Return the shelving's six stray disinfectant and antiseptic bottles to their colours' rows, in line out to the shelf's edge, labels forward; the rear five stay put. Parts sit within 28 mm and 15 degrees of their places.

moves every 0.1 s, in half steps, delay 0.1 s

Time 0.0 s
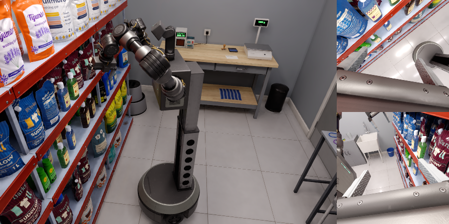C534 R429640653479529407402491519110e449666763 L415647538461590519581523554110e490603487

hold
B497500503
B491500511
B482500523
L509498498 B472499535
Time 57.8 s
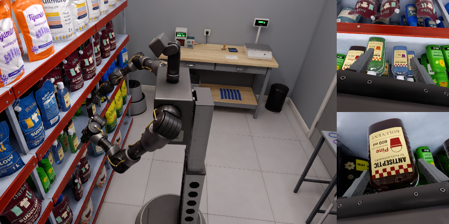C534 R358761652429571501499500400098e456676670 L379756532444583507474491404083e449737480

R501500498
hold
hold
R502488494
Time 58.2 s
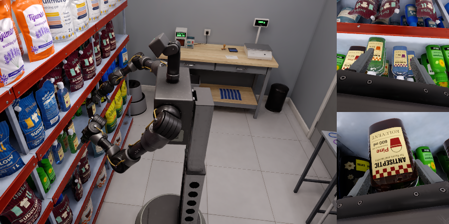C534 R358761652429571501499500400094e456676670 L379756532444583507475491404083e449737480

R504478487500500500490
R503476468499502502500
R508484444
R509488419499502502500
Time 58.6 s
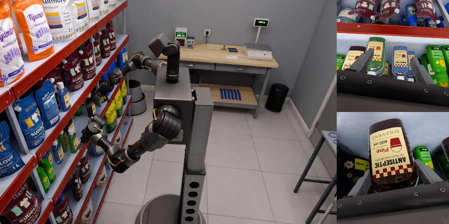C534 R359759648429571501498500400094e456676670 L379756532444583507475491404083e449737480

R510490405499504502500e469502478
R508492396499504502500e460504472
R511496395e458508467
R511494395500502500500e454512459
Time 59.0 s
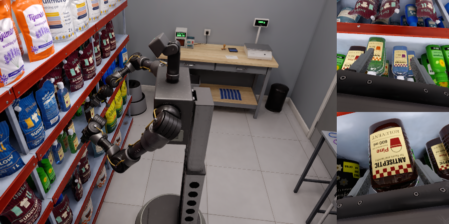C534 R360758631429571503496500400094e451676667 L379756532444583507475491404083e449737480

R511494393500504500500e449512454
R511494395e447512447
R511496393499502502500e447514440
R511496395499504502500e445516433
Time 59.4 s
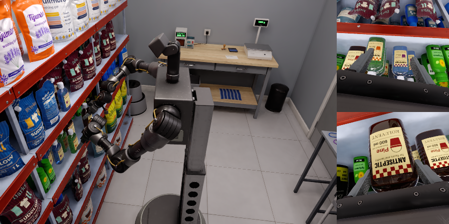C534 R362758609429571505493500400094e440679657 L379756532444583507475491404083e449737481

R510496397e447520426
R511494401500502500500e451522425
R510494411500502500500e458520425
R508496431e468516438
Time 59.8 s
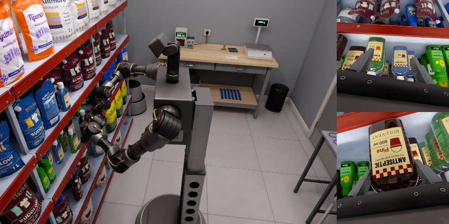C534 R364758588430571506491500400094e429683642 L379756532444583507475491404083e449737480

R506496452499502502500e478510456
R504496478
R502494492
hold
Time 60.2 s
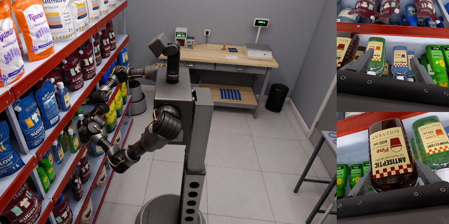C534 R365758577429570507490500401094e424685632 L379756532444583507475491404083e449737480

hold
hold
R482498503
R463502506
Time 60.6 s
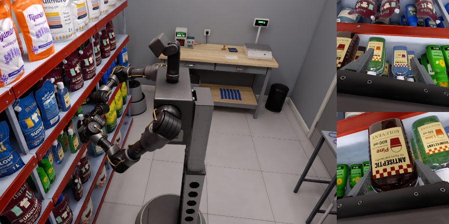C534 R365758577429570507490500401094e424685632 L379756532444583507475491404083e449737480

R456504508
R463508506
R477510501
R492514500500500500513
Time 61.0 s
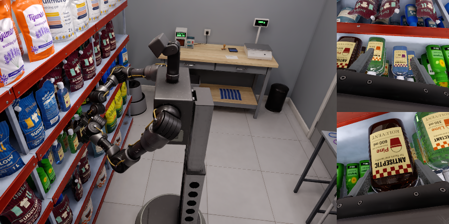C534 R357759578429570507490500401094e424685632 L379756532444583507475491404083e449737480

hold
hold
R502502501
hold
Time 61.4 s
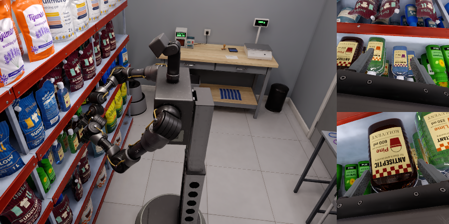C534 R355761578429570507489500401107e424686631 L379756532444583507475491404083e449737480

hold
hold
hold
hold
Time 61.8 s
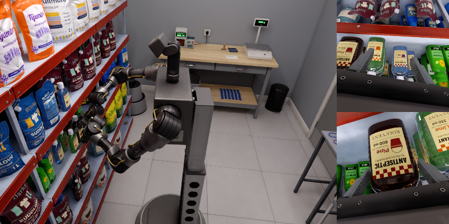C534 R355761579429570507489500401107e424686631 L379756532444583507475491404083e449737480

Le503506489
Le506510479
Le507510475
Le506510475
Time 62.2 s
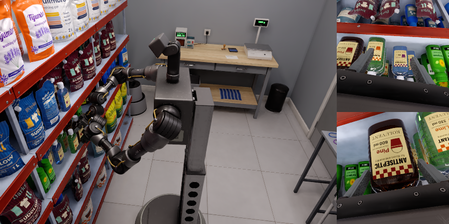C534 R355761579429570507490500401107e424686631 L379756532444583507475491404083e450738479

Le505508476
Le504508478
Le502506480
hold
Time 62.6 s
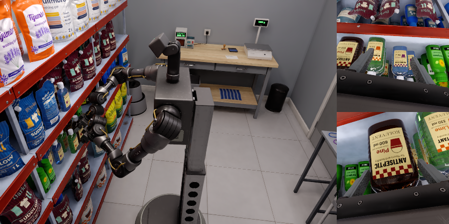C534 R355761578429570507490500401107e424686631 L379756532444583507475491404083e452740473

Le497502480
hold
Le494500484
hold
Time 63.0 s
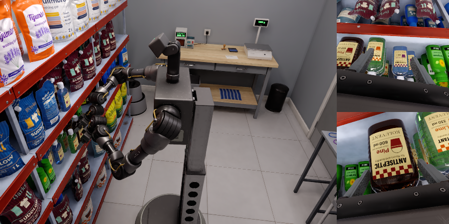C534 R355761578429570507490500401107e424686631 L379756532444583507475491404083e452740471

L499494502499500502504
L498470508501498504500e480486498
L498454512503496505500
Re511522505 L499464510
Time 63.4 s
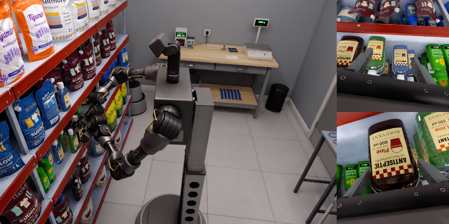C534 R355761578429570507490500401107e424686631 L379754533443582507475490404087e450739469

Re523548513
Re530562513 L500498500
R500500500e532564512
Re534564506
